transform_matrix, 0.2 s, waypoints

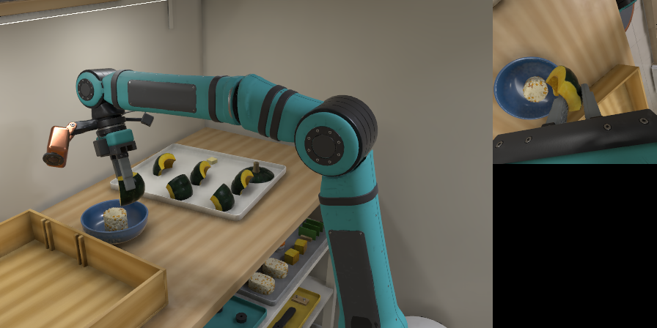R 644 184 155, -39 6 -92, -91 13 39, 23. Base. Camera -241 724 668, 63 -66 -42, -72 -69 1
matrix: -0.146 -0.911 -0.386 0.644 -0.989 0.135 0.055 0.184 0.002 0.390 -0.921 0.155; gripper: 0.023
base: 0.000 0.000 0.000

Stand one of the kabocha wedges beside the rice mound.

matrix: -0.102 -0.916 -0.389 0.637 -0.995 0.095 0.038 0.194 0.003 0.390 -0.921 0.152; gripper: 0.014
